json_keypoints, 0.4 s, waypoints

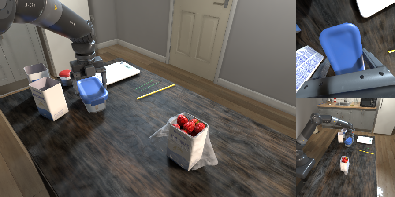R 476 -510 66, 0 0 -100, -29 -96 0, 97. Camera -142 -191 483, 57 -59 -57, -71 -70 2
{"arm": {"points": [476.2, -509.4, 185.7, 492.8, -453.5, 65.6, 459.1, -565.5, 65.8]}}

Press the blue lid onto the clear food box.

{"arm": {"points": [475.7, -509.1, 175.4, 491.0, -457.8, 55.3, 459.9, -560.6, 55.5]}}
